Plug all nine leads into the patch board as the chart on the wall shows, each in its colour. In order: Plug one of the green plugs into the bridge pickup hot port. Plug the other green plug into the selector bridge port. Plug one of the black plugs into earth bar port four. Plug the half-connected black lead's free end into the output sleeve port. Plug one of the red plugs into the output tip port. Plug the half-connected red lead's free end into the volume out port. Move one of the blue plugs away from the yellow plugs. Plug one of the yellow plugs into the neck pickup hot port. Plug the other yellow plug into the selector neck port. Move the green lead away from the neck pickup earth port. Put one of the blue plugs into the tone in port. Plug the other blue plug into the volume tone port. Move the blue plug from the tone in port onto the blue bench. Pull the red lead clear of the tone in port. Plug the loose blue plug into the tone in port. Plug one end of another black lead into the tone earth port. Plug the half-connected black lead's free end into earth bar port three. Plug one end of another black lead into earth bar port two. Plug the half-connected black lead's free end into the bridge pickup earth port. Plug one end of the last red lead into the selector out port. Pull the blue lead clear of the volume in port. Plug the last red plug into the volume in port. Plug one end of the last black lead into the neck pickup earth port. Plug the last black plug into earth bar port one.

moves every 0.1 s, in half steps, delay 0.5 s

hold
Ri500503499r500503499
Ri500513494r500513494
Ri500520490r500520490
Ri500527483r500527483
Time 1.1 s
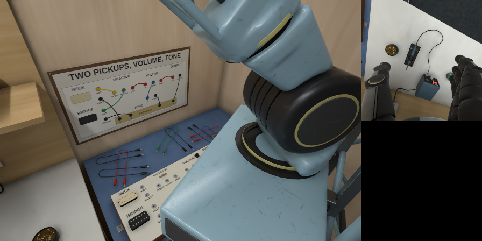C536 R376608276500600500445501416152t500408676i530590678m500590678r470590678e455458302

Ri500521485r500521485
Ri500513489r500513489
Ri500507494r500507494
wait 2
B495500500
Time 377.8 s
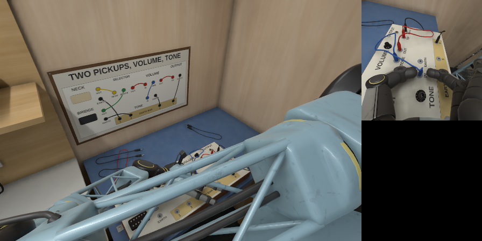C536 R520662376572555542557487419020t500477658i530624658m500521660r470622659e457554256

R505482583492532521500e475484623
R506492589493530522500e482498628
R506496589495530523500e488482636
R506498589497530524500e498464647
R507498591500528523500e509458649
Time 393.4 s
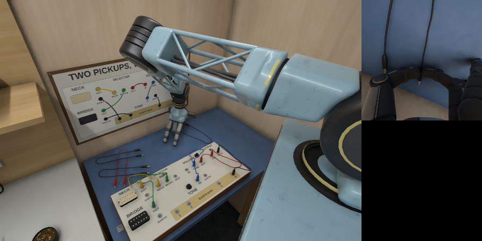C536 R501680469500600499459499409002t500485656i530618663m500510658r470618663e477536385

Rm500477485r500494504
Rt500515491m500476484r500494504
hold
Rm500475483r500492505
R500506500
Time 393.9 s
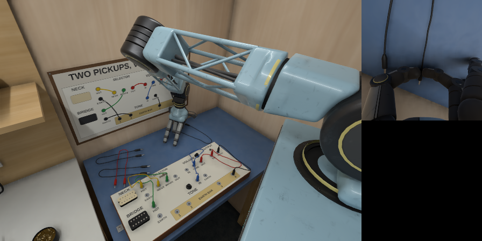C536 R501680469499600498459498409002t500485656i530616665m500511659r470615665e478536385

R500500500
R502490501t500516490i500493505m500475482r500492505
R502480501
R500470500r500492505
R498466499r500492505
R500478500r500492504
hold
R500500500r500496502
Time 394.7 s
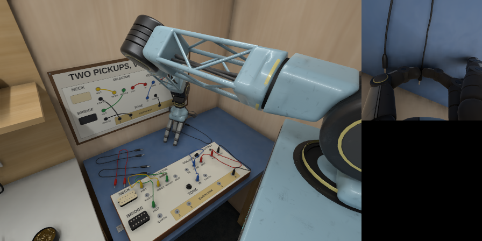C536 R501679469499600498459498409002t500485657i530611668m500510659r470609669e477535385

Rr500496502
hold
hold
R500482500
R500462500500498500500
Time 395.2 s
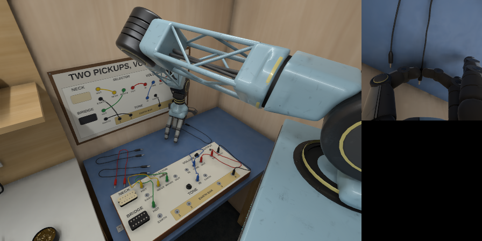C536 R501674469500600500459500409002t500485657i530608670m500510659r470598675e476531383

R500438500
R502426501500496500500
R504408505500492500500
R507396504497490501500
R510388504497488501500
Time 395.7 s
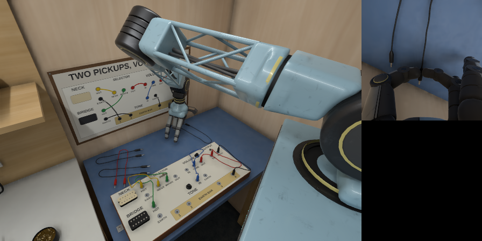C536 R501670469500600500459500409002t500485657i530608670m500510659r470595676e476528382

R512388507498488499500
R514390508498488499500
R515390510497488501500
R515388510497486501500
R515388510497486501500
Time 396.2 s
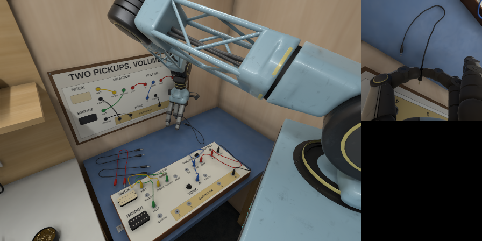C536 R502646469499600500466499406002t500485657i530608670m500510659r470595677e476511378

R515390510497488498500
R515390510497488498500
R515390510498488499500
R515388510497488501500
R515390510497488501500
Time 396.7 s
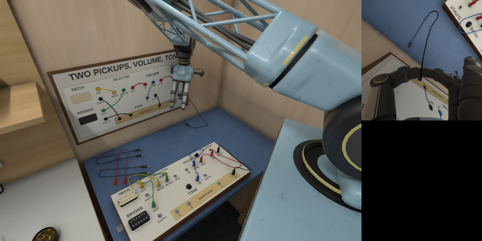C536 R506617472499600499477498403002t500485657i530608670m500510659r470595677e480493374

R515392510498486499500
R514404508498486499500
R510416506497488501500
R508436505497488501500
R506452506498488499500
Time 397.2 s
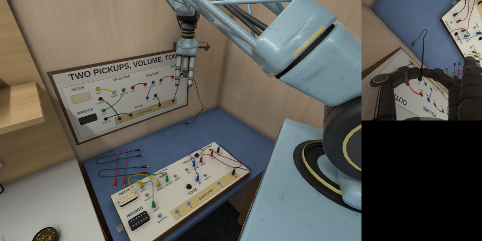C536 R510588474499600497488497401002t500485657i530608670m500510659r470595677e486479370

R503474502498492499500
hold
hold
hold
hold
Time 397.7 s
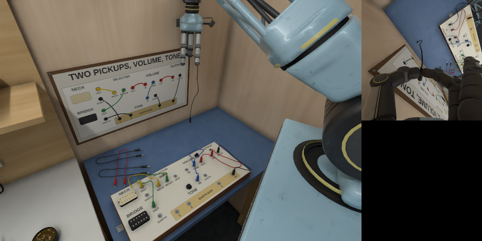C536 R512569475500600496499496400002t500485657i530608670m500510659r470595677e491471369

Re508492503
Re517482503
Re524476503
Re526476504
R499498494500498500500
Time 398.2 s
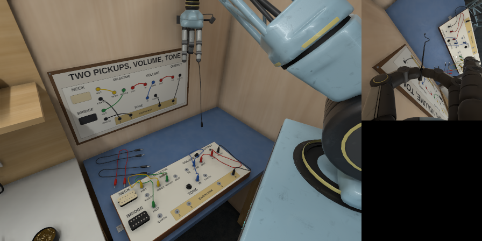C536 R513567476500600495501495400002t500485657i530608670m500510659r470595677e492470369

R498498480500494500500
R500500467500490500500
R498500461498488499500
R498498468499486494500
R498500485499486483500
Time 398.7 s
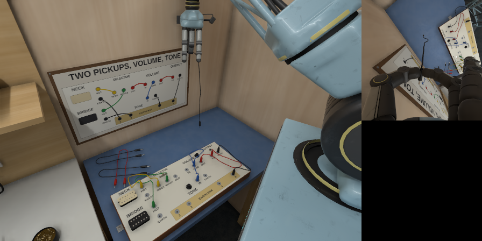C536 R513567475500600495501495400002t500485657i530608670m500510659r470595677e496464369

R495508490500486474500
R494526480503486469500
R495546466503484469500
R496564457505484470500
R498578458506486468500
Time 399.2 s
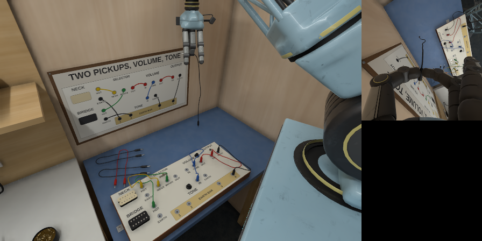C536 R513566468505600495512494401002t500485657i530608670m500510659r470595677e494462363

R502588463506486468500
R507590459506486468500
R514584447507484469500
R517576431509484470500
R521568417509484470500
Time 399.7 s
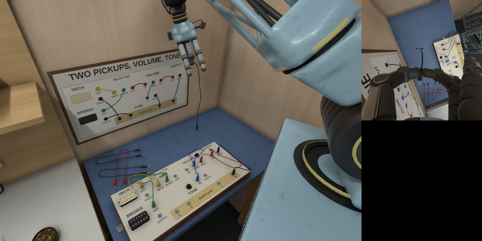C536 R512579460531595500524492403002t500485657i530608670m500510659r470595677e479472353

R523566410509484470500
R524564409510484469500
R525564407512486470500
R525564407511486471500
R527564408511484471500
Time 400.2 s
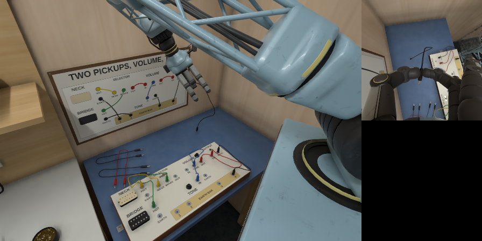C536 R516599445554583512535491407002t500485657i530608670m500510659r470595677e461490335

R527564408512484472500
R527566408512484472500
R526566410512484472500e505634364
R526572417514486473500e519640363
R525576422513486475500e535644369
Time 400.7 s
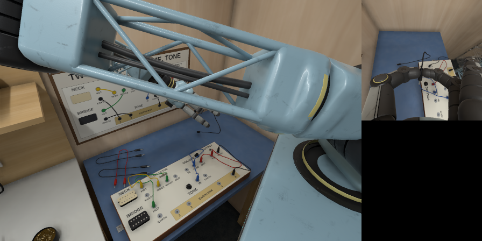C536 R523616423570565528545489412002t500485657i530608670m500510659r470595677e449515305

R524582428511488479500e546638385
R521586436508490484500e545608413
R518584445505496492500e530564452
R515578457502500497500e509524489
R507566469e499510509
